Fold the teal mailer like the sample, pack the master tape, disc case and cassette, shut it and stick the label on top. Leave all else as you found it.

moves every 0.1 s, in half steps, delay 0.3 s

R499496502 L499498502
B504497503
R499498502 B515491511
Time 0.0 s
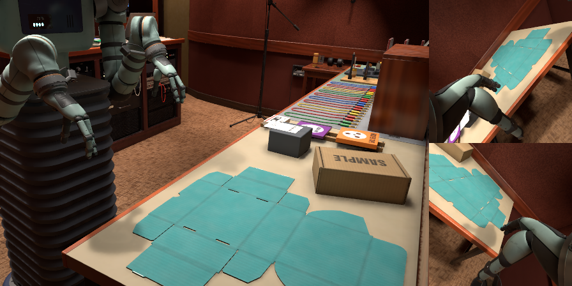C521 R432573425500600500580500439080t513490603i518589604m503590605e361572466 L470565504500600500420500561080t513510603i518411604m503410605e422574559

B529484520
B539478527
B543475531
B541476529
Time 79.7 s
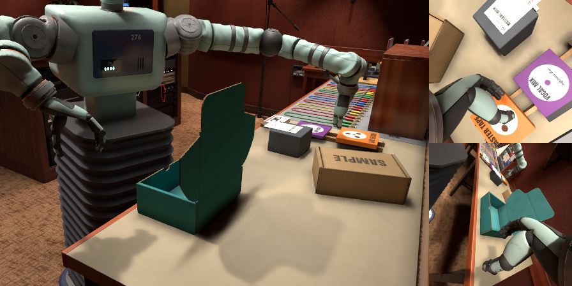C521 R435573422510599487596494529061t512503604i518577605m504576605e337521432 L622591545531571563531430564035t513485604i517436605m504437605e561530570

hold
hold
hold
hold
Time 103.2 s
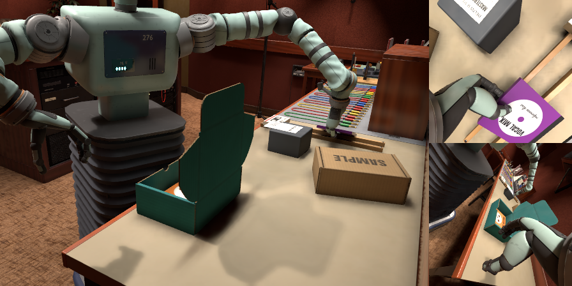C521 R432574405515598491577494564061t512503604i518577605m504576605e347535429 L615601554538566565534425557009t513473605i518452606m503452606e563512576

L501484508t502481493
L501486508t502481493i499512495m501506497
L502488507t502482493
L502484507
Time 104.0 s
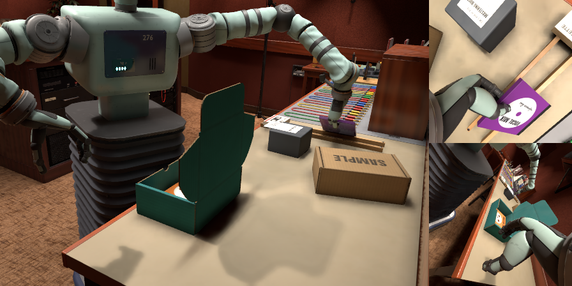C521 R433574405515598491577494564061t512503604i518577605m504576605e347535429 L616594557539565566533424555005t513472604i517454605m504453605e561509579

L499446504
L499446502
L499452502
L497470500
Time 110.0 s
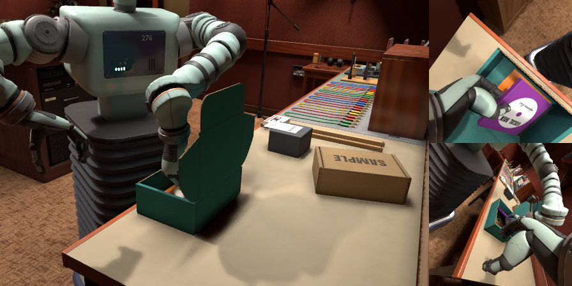C521 R432574405515598491577494564061t512503604i518577605m504576605e347535429 L489591435540564565531423556005t513471604i517454605m504453605e512522481

L502496504
hold
L504496505
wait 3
L502502501499500502500t501491497i500506498m500502499
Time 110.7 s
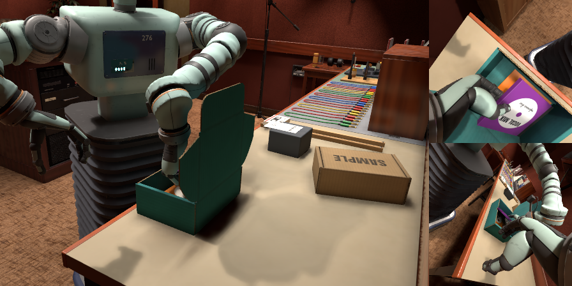C521 R432574405515598491577494564061t512503604i518577605m504576605e347535429 L489591436540564565531423556005t513471604i517454605m504452605e512522481

L500508497496500502500t501500500i500501500m500501500e491504498
L496512495492500504500t500501500i500499500m500499500
L495516496491500505500t500501500i500499500m500498500
L497520500488500509500t500501500i500498500m500498500
L500520503485500509500t500502500i500498500m500497500
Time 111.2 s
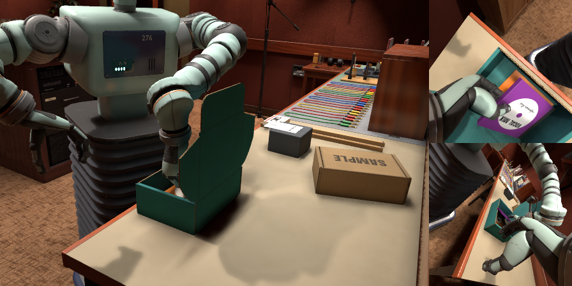C521 R432574405515598491577494564061t512503604i518577605m504576605e347535429 L489593435539566564532425558007t513472604i517453606m503452605e512522481

L504520508483500509500t500509500i500489499m500491500
L504520511479500511500t500515500i500483498m500487500
L506522512477502513500t500517500i500477497m500484500
L504522511479502514500t500511500i500482498
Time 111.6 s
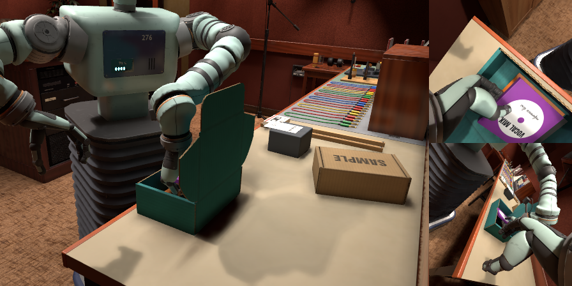C521 R432574405515598491577494564061t512503604i518577605m504576605e347535429 L488597434536573559536431563011t513474604i517450606m503449605e515524482

L498514499476500514500t500505500i500494500m500493499
L491506488473500515500i500499502
L490506487475500516500m500496500
L493502489478500516500m500497501
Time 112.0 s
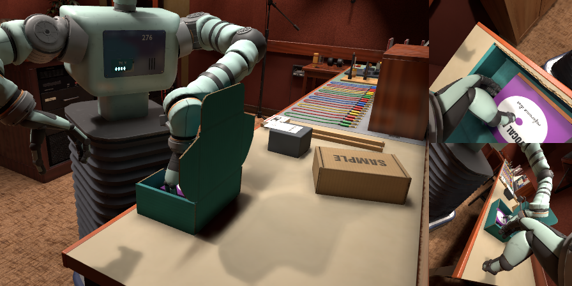C521 R432574405515598491577494564061t512503604i518577605m504576605e347535429 L489603435528585544543448574046t512491604i517431603m503433605e528525488

L496496495481500511500i500501500m500500501
L498484499487500507500
L499468502496500505500
L501452506504500501500
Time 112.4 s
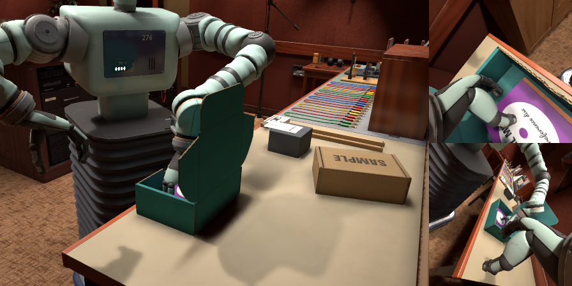C521 R432574405515598491577494564061t512503604i518577605m504576605e347535429 L487605431518594527547467582049t512491604i517429605m503429605e534528492

L507432513514500495500
L513418520520500490500
L513418523521500489500
L513428523520500490500
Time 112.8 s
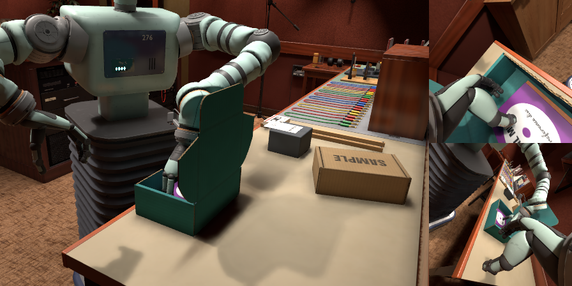C521 R432574405515598491577494564061t512503604i518577605m504576605e347535429 L487597431516595526548469582049t512491604i517430605m503430606e535522492

L508456516513500493500
hold
L500496503
hold
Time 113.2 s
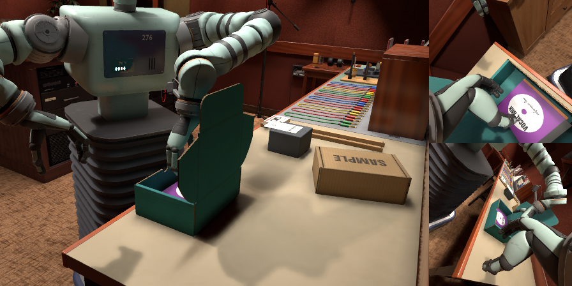C521 R432574405515598491577494564061t512503604i518577605m504576605e347535429 L489581436523589539545455577049t512491604i517430605m503430606e534511492

hold
hold
hold
L499498502
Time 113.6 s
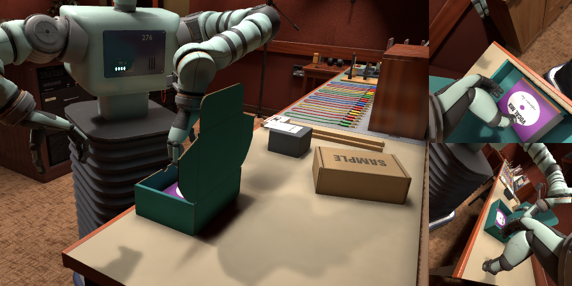C521 R432574405515598491577494564061t512503604i518577605m504576605e347535429 L489581436524588541545453576049t512491604i517430605m503430606e533511492

hold
L500498503
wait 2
L507514513486500502500e521498516
L513532523471500505500e546508533
L518546532458500508500e563524549
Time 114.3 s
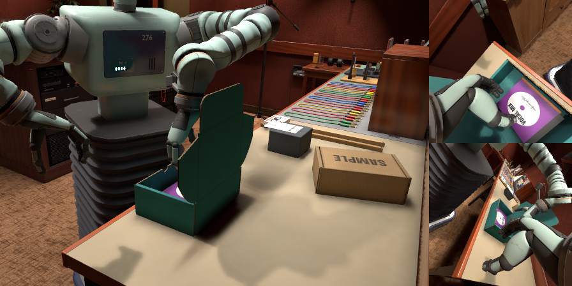C521 R432574405515598491577494564061t512503604i518577605m504576605e347535429 L489581436524588541545453576049t512491604i517430605m503430606e533511492

L521556539450500509500e570546559
L518556539450502509500e565570563
L513556535455502509500
L507544520472500506500
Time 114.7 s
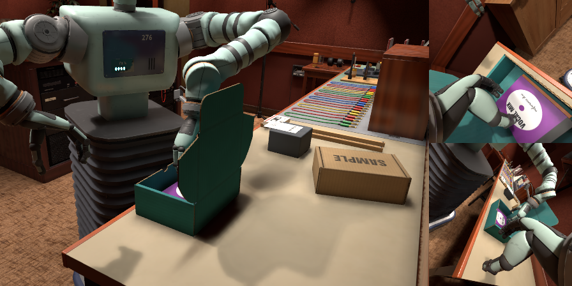C521 R432574405515598491577494564061t512503604i518577605m504576605e347535429 L493591441519597513546479586049t512491604i517430605m503430606e546516502

L504530508489500501500
L500522503
L499516502
L500508500
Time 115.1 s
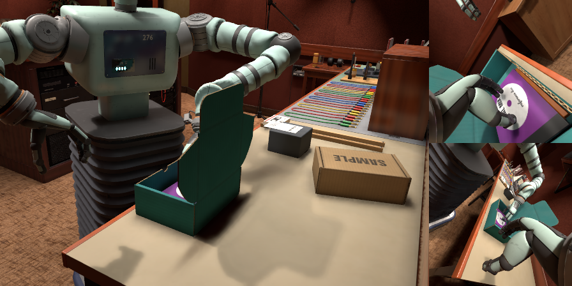C521 R432574405515598491577494564061t512503604i518577605m504576605e347535429 L494601445515599492547500588049t512491604i517430605m503430606e553531511

L500504497
L498502493500500500500
L494502488i501499501
L491502485
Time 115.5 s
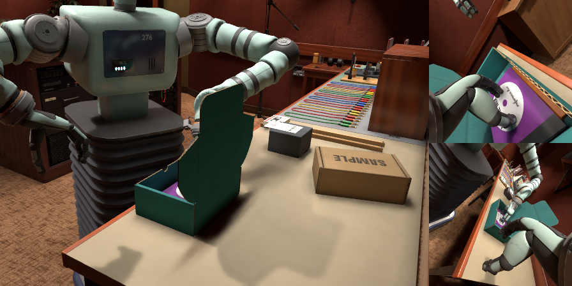C521 R432574405515598491577494564061t512503604i518577605m504576605e347535429 L494603444515599491547501588048t512492604i517431605m503430606e553533511

L493502487i501496501
L495502491i501493501
L496500495i501492501
L500484500i502491500
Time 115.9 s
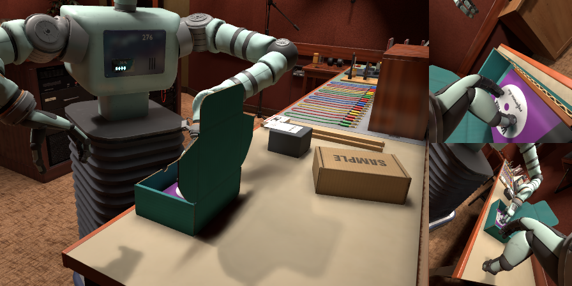C521 R432574405515598491577494564061t512503604i518577605m504576605e348535429 L492603442514599491547501588046t512492604i517436605m503430606e551533509

L502462504504500498500
L505434514512498494500i500499499
L506418525519498492500i499503500e495402491
L506420528520498493500
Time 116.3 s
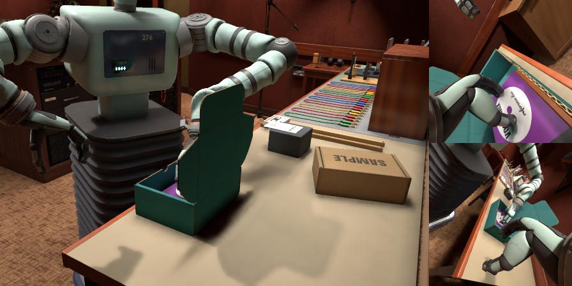C521 R432574405515598491577494564061t512503604i518577605m504576605e347535429 L492600441515599492547500588050t512491604i519427605m503430606e551530508

L506430525519496495500
L503458515512498497500
L501484506504500498500
hold
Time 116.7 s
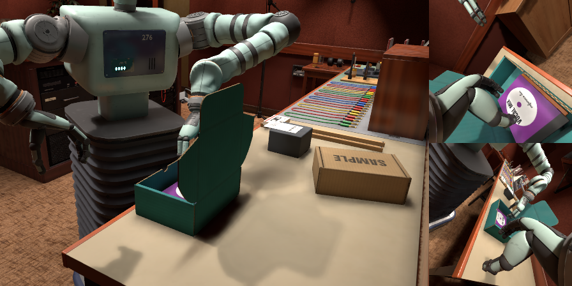C521 R432574405515598491577494564061t512503604i518577605m504576605e347535429 L493584446520598506545486588049t512491604i518430605m503430606e550511507

hold
L504524501494500505500
L506552499485502509500
L507568498481504511500
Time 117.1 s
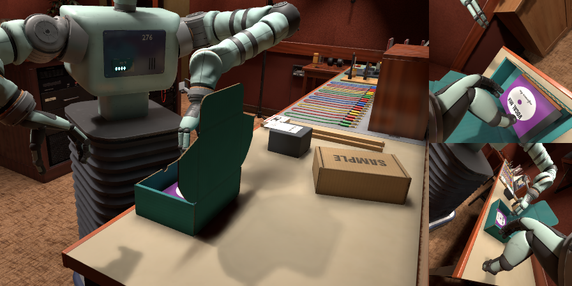C521 R432574405515598491577494564061t512503604i518577605m504576605e347535429 L494582447520598508545484588048t512491604i518430605m503430606e549509507

L510574497481504511500
L507562501487502507500
L502540501493500502500
L499526502
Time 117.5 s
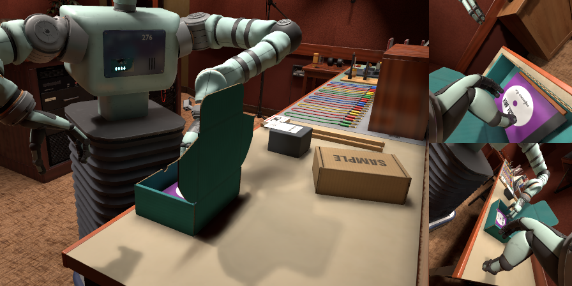C521 R432574405515598491577494564061t512503604i518577605m504576605e347535429 L495597445513599496547497588048t512491604i518430605m503430606e553525511

L498520503
L499510504
L502508504
hold
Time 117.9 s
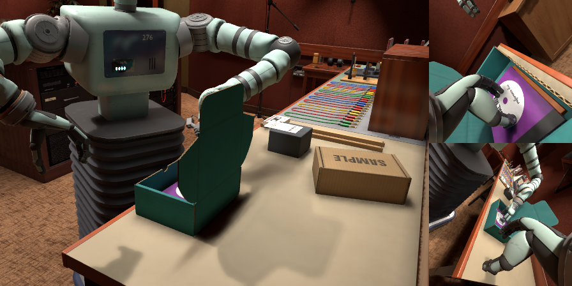C521 R432574405515598491577494564061t512503604i518577605m504576605e347535429 L495603445512599493547501588048t512491604i518430605m503430606e554532512

hold
L500508500
L500508497
L496508495
L495508491t501498501
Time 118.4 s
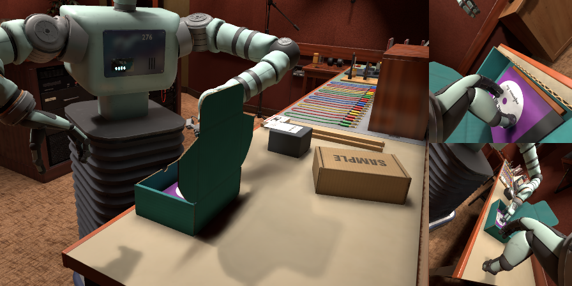C521 R432574405515598491577494564061t512503604i518577605m504576605e348535429 L495604445512599492547501588048t512491604i517430605m503430606e554533512

L493506489i502496501
L493506489i502494501
L495508491t501495500i502492501
L496508492i501490501
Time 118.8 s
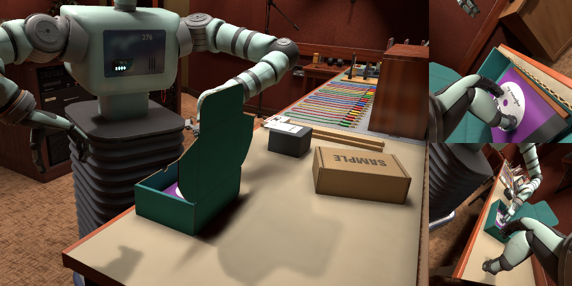C521 R432573405515598491577494564061t512503604i518577605m504576605e348535429 L494604443512599492547501588049t512494605i517435605m503430606e552533511

Lt502495500i501489501
L498508499i501488501
Lt501497500i501488500
Li501488500
